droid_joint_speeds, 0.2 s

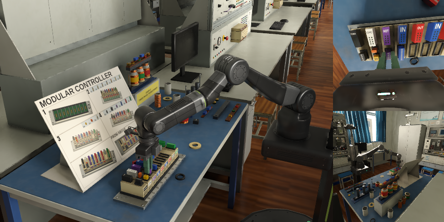R joints -56 70 36 0 74 54, 516 562 90, 0 0 -100, 3 -100 0, 13. Torso joints 488. Base. Camera -96 1613 886, 41 -81 -41, -89 -45 -1

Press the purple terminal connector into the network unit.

[0.00, 0.03, 0.01, 0.00, -0.04, 0.00, 1.00, 0.000, 0.000, 0.000, 0.00]
